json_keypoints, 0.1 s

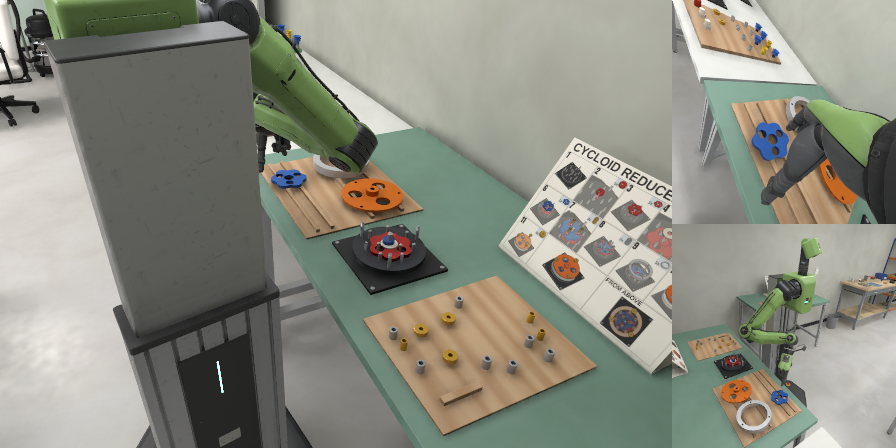R 313 -365 952, -3 -2 -100, 48 -88 0, 69, tips 15 -12 123, 15 101 125, 6 43 75, -10 40 66. Base. Camera -784 163 1570, 69 -46 -56, -54 -84 2
{"arm": {"points": [316.5, -362.9, 1071.7, 291.7, -325.9, 951.7, 334.3, -404.1, 951.8], "thumb": [14.9, -11.7, 123.2], "index": [15.3, 101.2, 125.1], "middle": [5.9, 43.4, 74.6], "ring": [-10.1, 40.1, 66.0]}, "base": [0.0, 0.0, 0.000]}

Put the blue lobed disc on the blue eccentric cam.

{"arm": {"points": [314.8, -363.0, 1071.6, 290.2, -326.0, 951.5, 333.0, -404.6, 951.8], "thumb": [14.9, -11.9, 123.1], "index": [15.7, 105.4, 124.0], "middle": [5.8, 43.5, 75.0], "ring": [-10.1, 40.2, 65.6]}, "base": [2.8, 0.1, 0.046]}
